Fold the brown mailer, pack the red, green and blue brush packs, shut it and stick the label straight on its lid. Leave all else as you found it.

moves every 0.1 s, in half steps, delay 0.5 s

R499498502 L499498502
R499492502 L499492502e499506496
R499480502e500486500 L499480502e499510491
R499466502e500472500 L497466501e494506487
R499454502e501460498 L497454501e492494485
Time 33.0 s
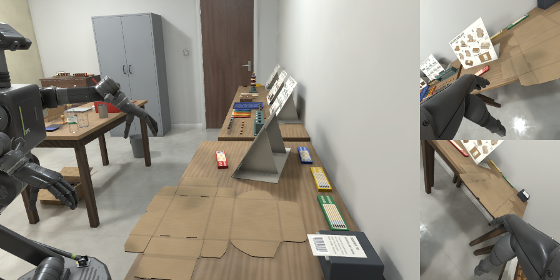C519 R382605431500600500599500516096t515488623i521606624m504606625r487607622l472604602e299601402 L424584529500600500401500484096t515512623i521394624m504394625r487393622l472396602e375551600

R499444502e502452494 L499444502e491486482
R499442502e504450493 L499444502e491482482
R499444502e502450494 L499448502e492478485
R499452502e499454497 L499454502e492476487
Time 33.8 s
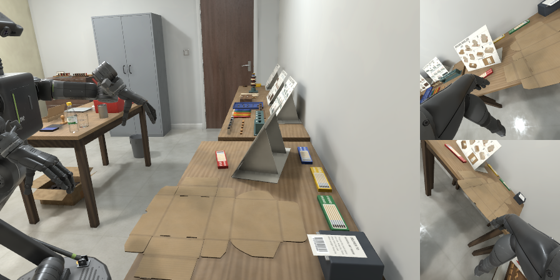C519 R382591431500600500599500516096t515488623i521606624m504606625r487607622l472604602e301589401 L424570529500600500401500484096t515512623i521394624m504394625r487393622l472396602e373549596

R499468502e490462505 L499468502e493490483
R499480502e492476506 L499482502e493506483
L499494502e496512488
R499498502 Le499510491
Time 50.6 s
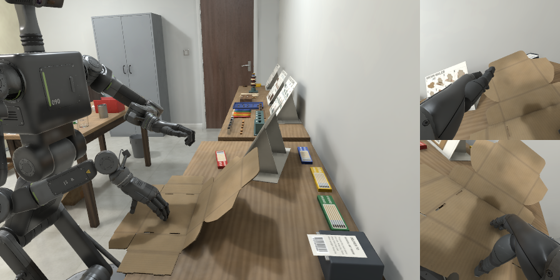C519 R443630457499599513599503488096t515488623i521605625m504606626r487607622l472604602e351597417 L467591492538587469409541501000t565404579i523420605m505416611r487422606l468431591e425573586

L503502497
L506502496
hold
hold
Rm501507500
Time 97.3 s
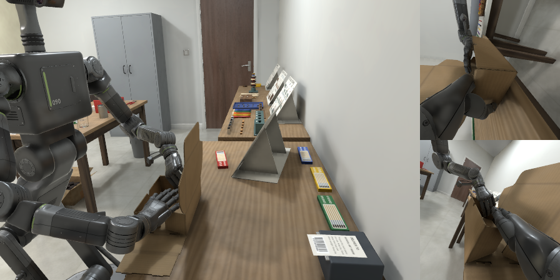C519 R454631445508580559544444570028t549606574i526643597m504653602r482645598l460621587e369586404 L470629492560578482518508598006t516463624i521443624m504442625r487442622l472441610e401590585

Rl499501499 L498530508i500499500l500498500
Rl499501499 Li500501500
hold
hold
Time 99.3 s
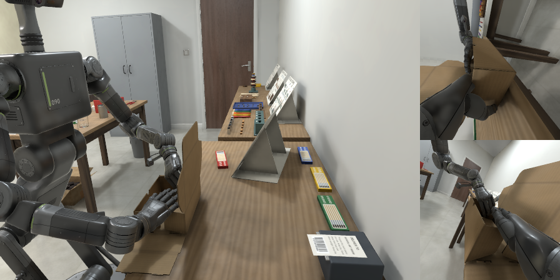C519 R453631445508580559544444570028t549606574i526643597m504653602r482645598l460623584e369586404 L470629492561576479520510597009t515467625i521443625m504443625r488443622l472442610e400590586

Lt501489497i499504498m501504499
Lt501488496i499505497m501504498r501502499
Lt501487496i499506498m501506498
Rl500499501 L499526508r500502499
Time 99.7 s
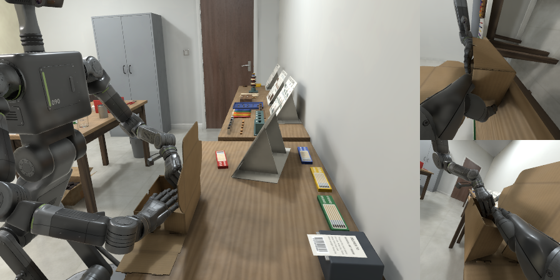C519 R453631445508580559544444570028t549606574i526643597m504653602r482645598l460624584e369586404 L470629492561577479520511597007t515469624i521446626m504446626r487445622l472444609e401589586

hold
L499526510
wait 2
L499506508
L500488506
Rl500501500 L503484505
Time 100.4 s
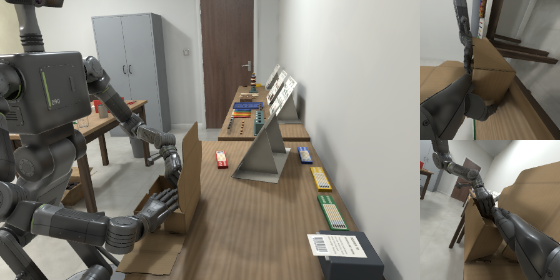C519 R453631445508580559544444570028t549606574i526643597m504653602r482645598l460621587e369586404 L470629492561577479520510597005t515467624i520447625m505446626r487445622l472444609e401589586

R501504504 L504486506
R501504523l499501498 L503494524
R505506544l500499501 L505496544
R505506556l500497503 L507496555
R506506559l499502497 L508496558
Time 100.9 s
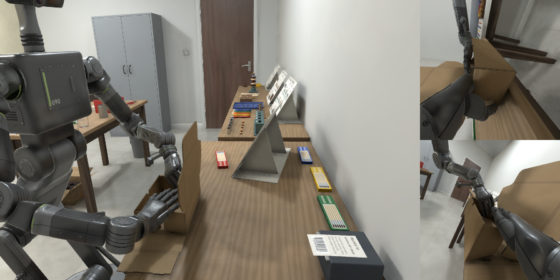C519 R453631445508580559543444570028t549606574i526643597m504653602r482645598l461621587e369586404 L470629493561577480521509597005t516467624i520447625m505447626r487445622l472444609e401589587

R504506558 L509498556e496472545
R506506559l498504494 L507498555e495470542
R505506556l499503495 L508498553499502497500e496468543
R505506556l499502495 L508498553t499487496m500504498
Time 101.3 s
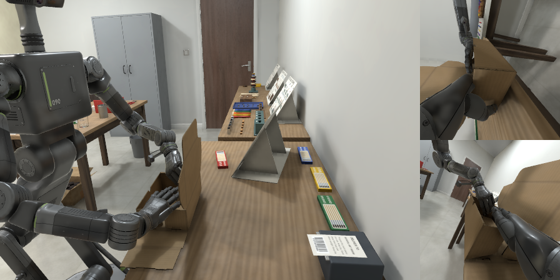C519 R454631449508580559543444570028t549606574i526643597m504653602r482645598l460622587e369587405 L471627498562576480520509598005t516467624i520447625m505447626r487446622l472444609e400587591

R507506557501502503500l499502495 L508498553
R507506557l499502496 L507498555
R505506556l500501496 L507498555
R504506552l500501496 L507498549
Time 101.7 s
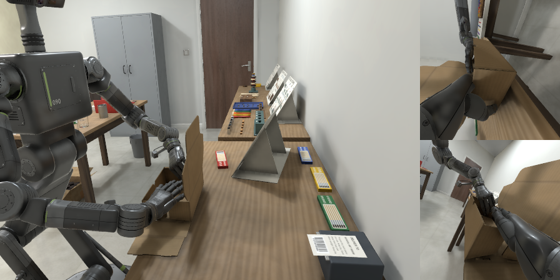C519 R456631461508580559543444571028t549606574i526643597m504653602r482645598l460622587e370589410 L472627510562576480520509597005t516467624i520447625m505447626r487446622l472444609e400581600

R502506532 L505496531
R503504511l499503495
R500504500l499501499
Lt498487496
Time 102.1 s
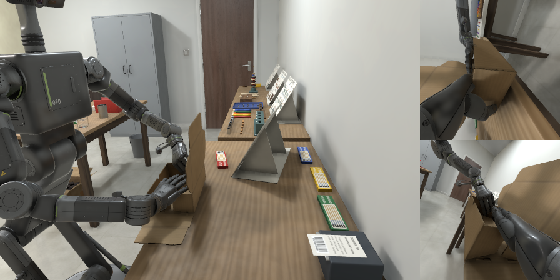C519 R457631473509580559544444570028t549606574i526643597m504653602r482645598l460623585e372591415 L474627521562576480521509597005t516467624i520447625m505447626r487446622l472444609e400574608

Rl500499502 Lt498490497i500503498m500503498r500501500
Rt500500501l500499502 L499498497t500497499i500501499m500501499r500501500
R499506497l500499502 L500498500t500501500i500499500m500499500r500499500l500499500
R499514497l500498502 Lt500501500i500499500m500499500r500498500l500498500
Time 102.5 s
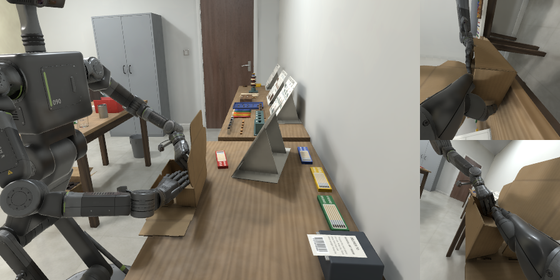C519 R458631480508581559544444570028t549606574i526643597m504653602r482645598l460625581e373592418 L475627529562575480521509597005t516467624i520447625m504447626r487446622l472444609e399570612

R499520497l500499502 L501496503t500501500i500498500m500498500r500497500l500497500
R498520499t502499500l501499502 L502488501t500502500i500497500m500497500r500497500l500497500
Rt503499500l501499502 L503480499t500505500i500493500m500493500r500493500l500493500
Rt505498500l501499502 L503482497t500509500i500486500m500486499r500488500l499488500
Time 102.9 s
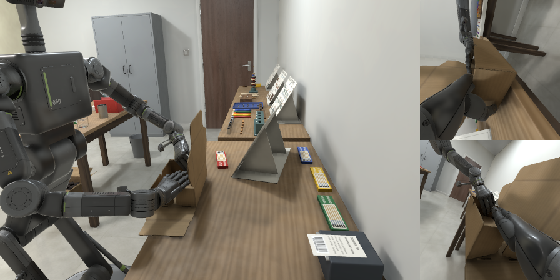C519 R458631481508580559544444570028t549606574i526643597m504653602r482645598l459625581e373592418 L475627529562575480521509597006t515468625i521447625m504447626r487446622l472444609e399570612

Rl500500501 Lt500513500i500483500m500484499r500484500l500488500
Rl499499501 Lt500515499i500483500m500486499r501489500l499484500
Rl499498502 Lt500510500m500489500r500489500l501488500
Lt500503500r500493500l500492500
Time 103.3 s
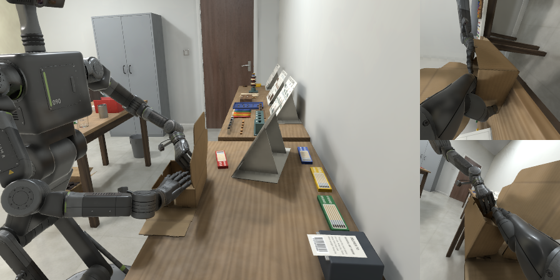C519 R459632480508580559544444570027t548606575i526643597m504653602r482645598l460624583e374592419 L476626529563575479521509597011t516470625i521444625m504444626r487443622l473441609e399570613

Rt501500499
Rl500499501
Rt500500499 L499500496
hold
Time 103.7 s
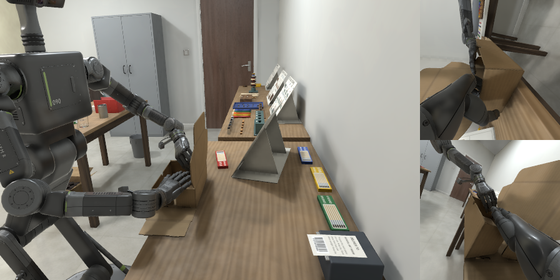C519 R459632480508581558544445571028t551605575i526643597m504653602r482645598l461624584e374592419 L476624529563575479521509597041t515483625i521426625m504427625r487427622l472426610e399569613

Rt501500500l500501500
hold
Rt502499501
L501484498501500509500
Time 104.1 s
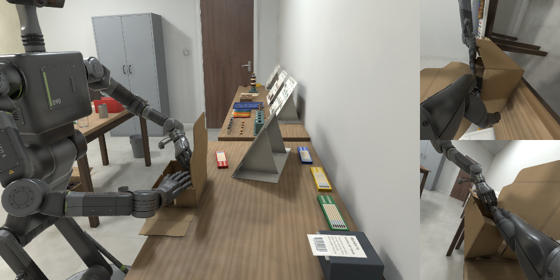C519 R459632480508581558544445571028t550606574i526643597m504653602r482645598l460622586e374592419 L476624529563575479521509597050t516486625i521421625m504421625r487420622l472419610e399569613

L500456500504500527500
Rl499499500 L499438502508498540500
L497432503508498545500
R494506498 L493440483507494542500
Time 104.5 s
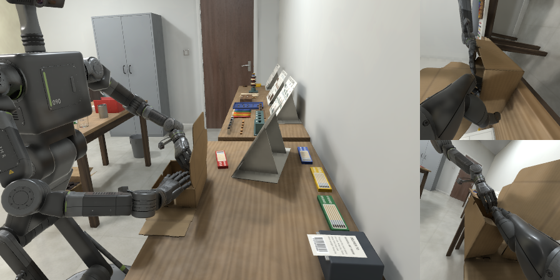C519 R459632480508581558544445571027t550606573i526643597m504653602r482645598l460623585e374592419 L476624529563575479521509597050t516486625i521421625m504421625r487420622l472419610e399569613

R492486498e493498489 L486454447507486536500
R492458485t501500500e490492472 L480480420508478534500
R495428458t501500500 L480506413508476532500
R492414441t503500500l500503497 L484536427506476532500
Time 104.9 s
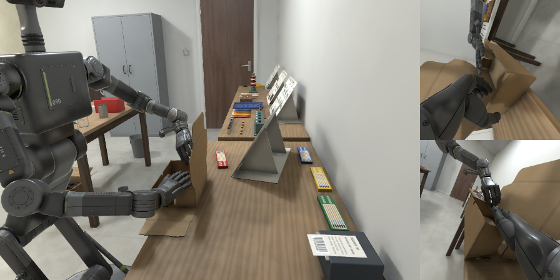C519 R459632480508581558544445571028t549606574i526643597m504653602r482645598l460622586e374592419 L475615530546587482518510598050t516486625i521421625m504421625r487420622l472419610e404565614

R490412436t504499500 L492560449506476532500
R493432451502500501500 L497572472505478529500
R495466475t502499500l500502497 L499574485504480527500
L500564494505486518500
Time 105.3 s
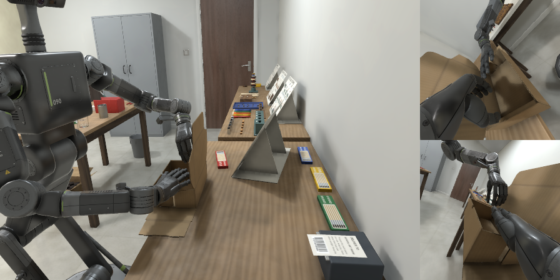C519 R458626478508581559544445570028t551605574i526643597m504653602r482645598l460620589e373591416 L471609519522597491505508600050t516486625i521421625m504421625r487420622l472419610e414564608

R499498502 L501546498502492507500
L500532500
L497526501
L497520501
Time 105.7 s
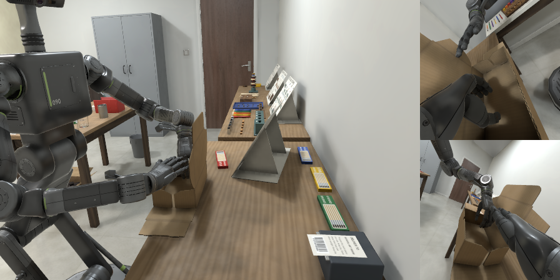C519 R456611467508580559545444570029t555604574i526643597m504653602r482645598l460623586e370587405 L469622509501600498487502599050t516486625i521421625m504421625r487420622l472419610e419572595

L497520503t499499500m499498501
hold
hold
Lt499498500m499497501
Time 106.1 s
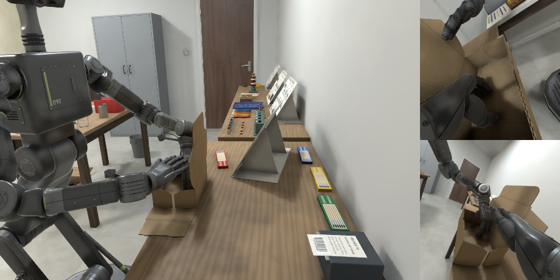C519 R456611467508580560545444570030t556604574i526643597m504653602r482645598l460622587e370587404 L469631508495600498481501598050t516486625i521421625m505422625r487420622l472419610e418576591

hold
Lt499497500
R503500499 Lm499496502
R503500497
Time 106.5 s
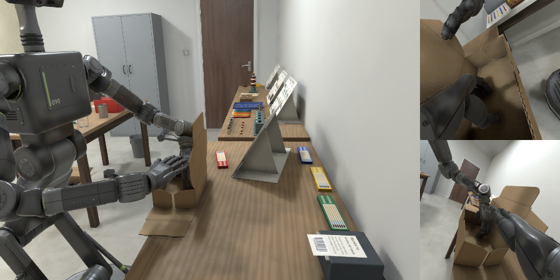C519 R456610467508580560545444570030t556604574i526643597m504653602r482645598l460622587e370587405 L469631508496600499481500598050t515487624i521421625m504422624r487420622l472419610e418576590

Li501500500
Lt499497500m499495502
hold
Rl500501498 Lt499496500
Rt510492504i499495505m500498502 Lt499496501m500495503
Rt523467520i497484515m500487511r501495506l500500499
Rt514438538i496476520m500474518r503486512l503497504 Lm500494503
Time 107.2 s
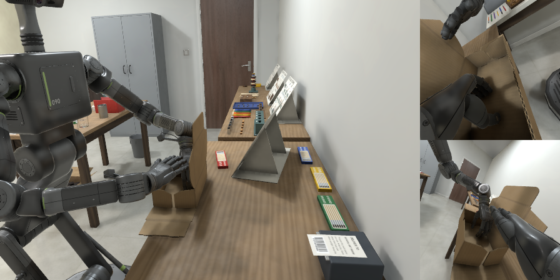C519 R456610466508580560545444570030t556604574i526643597m504653602r482645598l460622587e370587404 L469631508496600499481500598050t515487624i521421625m504422624r487420622l472419610e418576590

Rt480415545i496470520m500467517r504473520l507493508 Lt499496500
Rt441415530m500472512r504476515l510486512
Rt446445512i499487506m500480506r502484508l507489509
Rt467471499m500488503r501487505l504493505 Lm499493502
Rt489490497i500498501l502497503
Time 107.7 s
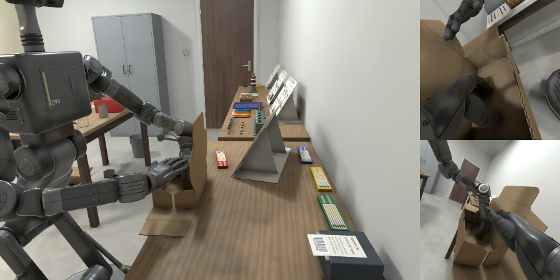C519 R456610466508580560545444570039t573585586i524633607m504645609r483642601l461620589e370587404 L469631508496600499481501598050t515486625i522421625m504422625r487420622l472419610e418576590

Rt495496499 Lt499496499
Rl501499501 Lm499493502
hold
Lm499492502
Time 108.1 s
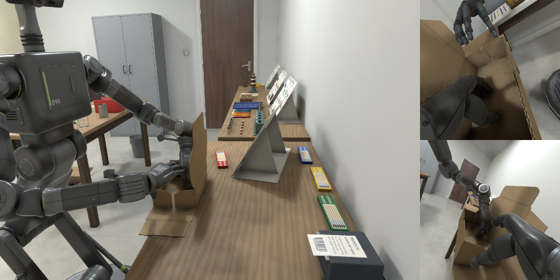C519 R456610466508580560544444570096t523495625i521607623m504610625r487615619l471607600e370587404 L469631508496600499481501598050t515486625i522421625m504422625r487420622l472419610e418576590

hold
hold
hold
Lt499496500
hold
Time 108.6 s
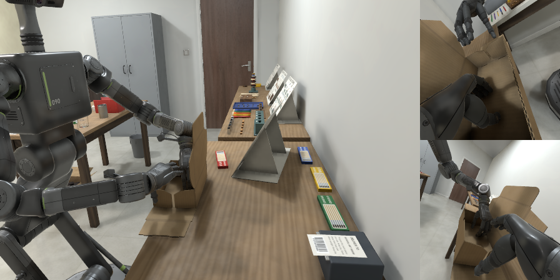C519 R456610466508580560545444570096t515488623i521606624m504606626r487607622l472604602e370587404 L469631508496600498481501598050t515486624i522421625m504421625r487420622l472419610e418576591

hold
Lm499492502
R501498492501502504500t500507501i500493501m500497499r500497500l500498501
R488486454505514523500t500512501i500487501m500492500r500491500l500494503 L497518501
R474474413510526541500t500515501i500485501m500488500r500488500l500492504 L497516501
R466470392510534552500t500512500i500487500m500487500r500488500
R464476391512534554500t500505500i500495500m500488500r500488500l500496502
R463486393512534552500t500506500i500495500m500495500r500490500l500493503e447456436 Lm499492503
R462502397512534552500m499495500r500495500l500491503 Lt499496501
R462530410512534554500t500506500m499500500r500497500
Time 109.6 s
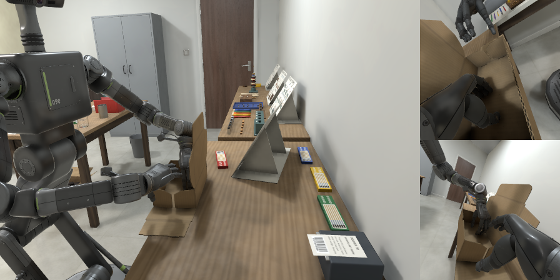C519 R454608460503579561555448565086t515497624i521596625m504601625r487601622l472600604e368586402 L469631509496600498481501598049t515485624i522421625m504420625r487420622l472419610e418576591

R464556431513534551500t500516499i500493500m500496500r500499500
R465570465517542526500t500501500i500499500m500499500 Lm500492502
R466574495519554500500t500496500i500501500m500498500 Lt500497499
R467576512519560487500m500499500 Lm500491502
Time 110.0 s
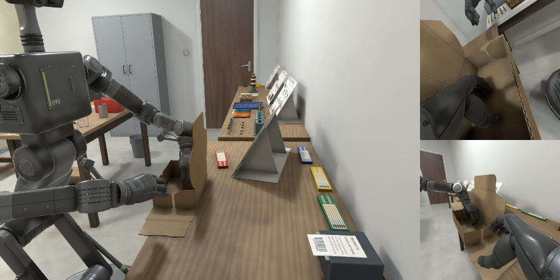C519 R445604437490572568585471543065t515507624i521586625m504588625r487586622l472592608e356578388 L469631509496600498481501598050t515485624i522421625m504421625r487420622l472419610e418576591

R472572516517560487500
R476566515516556489500 L499516502
R481556513514548490500
R491534508506528494500
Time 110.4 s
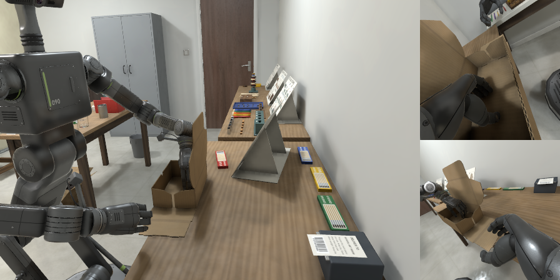C519 R437615426494561579599492513053t515516624i521582625m504585625r487585622l472587610e344574383 L469631508496600499481501598049t515485625i522421625m504421626r487420622l472419610e418576591

R499514502 Lt500498500
R505502497500502500500 Lm500492502
hold
R503506503
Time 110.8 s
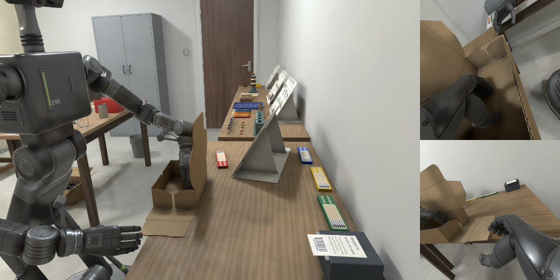C519 R432629429534549580594484470059t515510624i521584625m504585625r487585622l472587610e323585399 L469631509496600498481501598049t515485624i522421625m504420625r487420622l472419610e418576591

R504534508
R507560517e523526539 Lt499498500
R510554539e522524541
R512526554e511516531 Lt499499500
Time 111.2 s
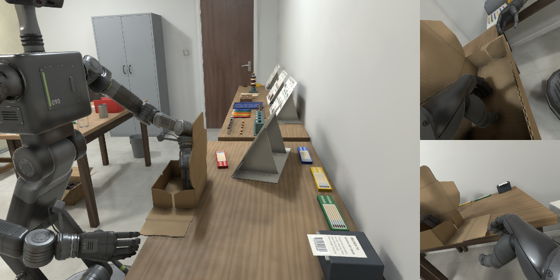C519 R432632429541547578591483462059t515510624i521584625m504585625r487585622l472587610e318589409 L469631509496600498481501598049t515485624i522421625m504421625r487420622l472419610e418576591

R508486539e494500504
R505454516e483484474
R507436504497496497500e486476453
R512428508494492494500
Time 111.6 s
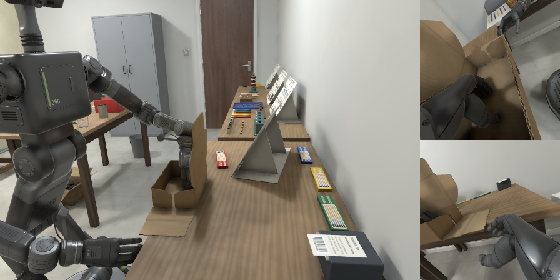C519 R432641432541547578591483462059t515510624i521584625m504585625r487585622l472587610e321592413 L469631509496600498481501598049t515485624i522421625m504421625r487420622l472419610e418576591

R521428513489488488500
R531430521483480482500
R544442525472468470500i500501500 Lt499499500
R553454524459456457500
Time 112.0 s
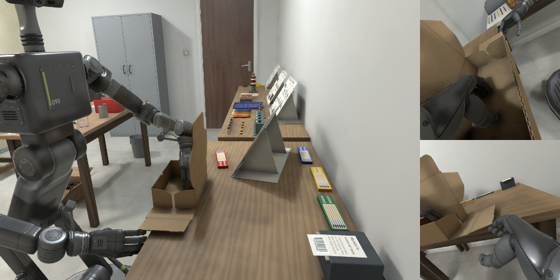C519 R434636439541547578591483462059t515510624i521584625m504585625r487585622l472587610e320593414 L469631509496600498481501598049t515485624i522421625m504420625r487420622l472419610e418576591

R560464522450444448500e595516500
R565470519443436441500 Lt499500500
R568474518440432438500
R568474522438432438500i501502500
